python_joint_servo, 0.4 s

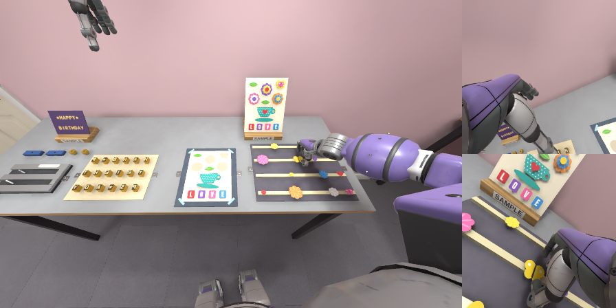R joints 44 68 -67 89 34 -34 59, 446 -413 27, 0 0 -100, 98 -19 0, 29, tips 15 17 107, 16 77 108, 7 43 74, -10 40 66. L joints 100 34 -49 85 58 -103 37, 553 182 492, 0 0 -100, -100 0 0, 96, tips 15 12 123, 21 -106 124, 4 -106 125, -13 -107 122. Torso joints 532. Base. Head -11 52. Camera 87 -15 595, 61 -12 -78, -20 -98 0
right.servo_j([0.772, 1.195, -1.177, 1.555, 0.595, -0.589, 1.022])
right.gripper.move(0.029)
right.move_thumb(0.015, 0.017, 0.107)
right.move_index(0.016, 0.077, 0.108)
right.move_middle(0.007, 0.043, 0.074)
right.move_ring(-0.010, 0.040, 0.066)
left.servo_j([1.739, 0.586, -0.860, 1.479, 1.009, -1.797, 0.637])
left.gripper.move(0.096)
left.move_thumb(0.015, 0.012, 0.123)
left.move_index(0.021, -0.106, 0.124)
left.move_middle(0.004, -0.106, 0.125)
left.move_ring(-0.013, -0.107, 0.122)
torso.move(0.532)
base.move(0.000, 0.000, 0.000)
head.move(-0.198, 0.899)

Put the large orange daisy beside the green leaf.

right.servo_j([0.756, 1.165, -1.176, 1.515, 0.570, -0.570, 1.031])
right.gripper.move(0.028)
right.move_thumb(0.016, 0.016, 0.106)
right.move_index(0.016, 0.078, 0.108)
right.move_ring(-0.010, 0.040, 0.065)
